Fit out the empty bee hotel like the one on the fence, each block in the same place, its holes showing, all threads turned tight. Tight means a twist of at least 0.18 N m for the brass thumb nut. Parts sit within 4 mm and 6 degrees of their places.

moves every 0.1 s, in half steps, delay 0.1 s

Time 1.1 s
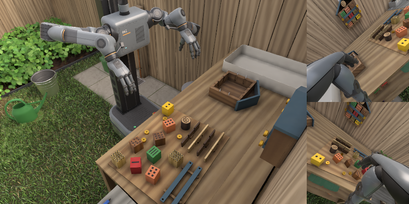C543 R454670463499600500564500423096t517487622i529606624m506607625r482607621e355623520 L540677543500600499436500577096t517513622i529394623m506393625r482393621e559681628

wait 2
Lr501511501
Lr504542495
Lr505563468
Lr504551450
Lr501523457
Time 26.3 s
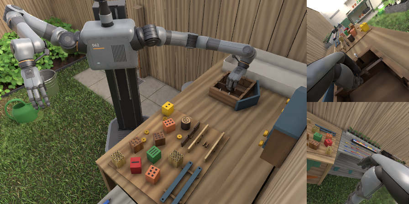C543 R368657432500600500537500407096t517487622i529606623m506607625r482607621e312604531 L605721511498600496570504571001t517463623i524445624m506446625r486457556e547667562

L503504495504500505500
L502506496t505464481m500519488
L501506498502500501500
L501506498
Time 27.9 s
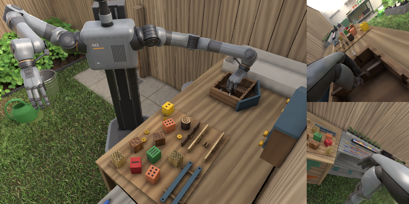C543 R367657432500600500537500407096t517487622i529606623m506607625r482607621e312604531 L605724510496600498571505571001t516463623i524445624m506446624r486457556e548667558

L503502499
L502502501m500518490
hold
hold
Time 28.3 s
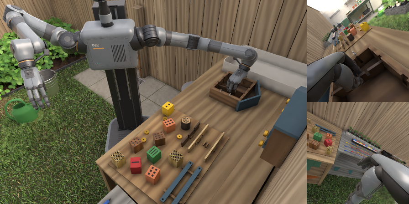C543 R368657432500600500537500407096t517487622i529606623m506607625r482607621e312604531 L605724510496600498570505571001t516463623i524445624m506446624r486457556e548667558

hold
hold
L498502504
L498496504
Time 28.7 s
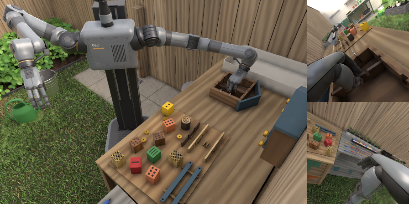C543 R368657432500600500537500407096t517487622i529606623m506607625r482607621e312604531 L605724510496600498570505571001t516463623i524445624m506446624r486457556e548667559

L498490504
L499484502
L499482502
hold
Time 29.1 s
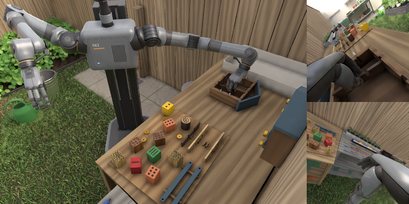C543 R368657431500600500537500407096t517487622i529606623m506607625r482607621e312604531 L605722510495600498570505571001t516463623i524445624m506446624r486457556e548667559

hold
hold
hold
L500500500503500504500
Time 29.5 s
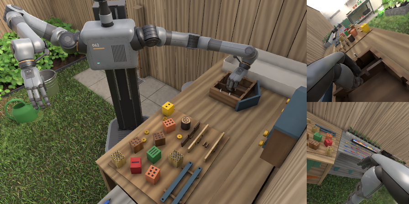C543 R368657431500600500537500407096t517487622i529606623m506607625r482607621e312604531 L605721510495600498570505571001t516463623i524445624m506446624r486457556e548667560

L501500498504500505500
L501502498504500505500
L500502500504500505500
L500502500506500505500
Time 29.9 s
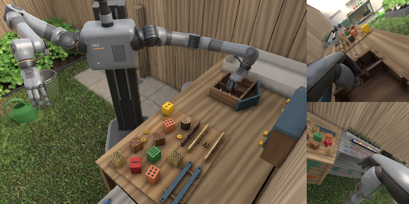C543 R368657431500600500537500407096t517487622i529606623m506607625r482607621e312604531 L605722510492600501570505571001t516463623i524445624m506446624r486457556e549666557

L501502498504498505500
L500504500
L497506501502500501500
hold
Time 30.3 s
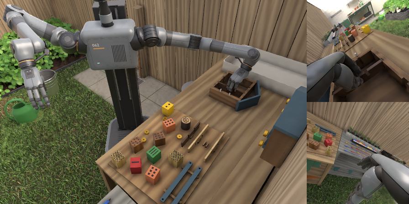C543 R368657431500600500537500407096t517487622i529606623m506607625r482607621e312604531 L605722510489599503569505572001t516463623i524445624m506446624r486457556e550666555

L500502500
L503502499
L504502497
hold
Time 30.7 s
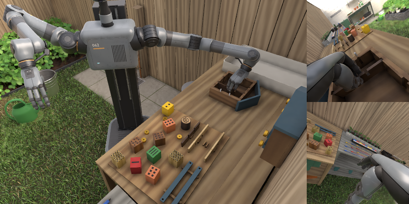C543 R368657432500600500537500407096t517487622i529606623m506607625r482607621e312604531 L605723510489599504570505572001t516463623i524445624m506446624r486457556e550666554

L501502498
L500506500
L499510502
L499510502
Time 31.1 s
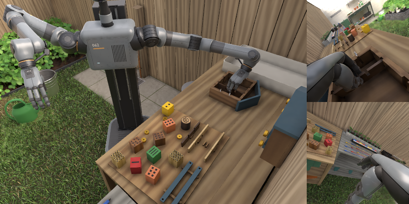C543 R368657432500600500537500407096t517487622i529606623m506607625r482607621e312604531 L605724510489599504570505572001t516463623i524445624m506446624r486457556e550666554

L500510500m500519488
L500508500
L500508500
L500510500
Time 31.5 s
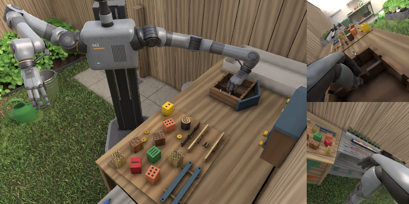C543 R368657431500600500537500407096t517487622i529606623m506607625r482607621e312604531 L605726510489599504570505572001t516463623i524445624m506446624r486457556e550667553

L500508500
L500506500
hold
hold
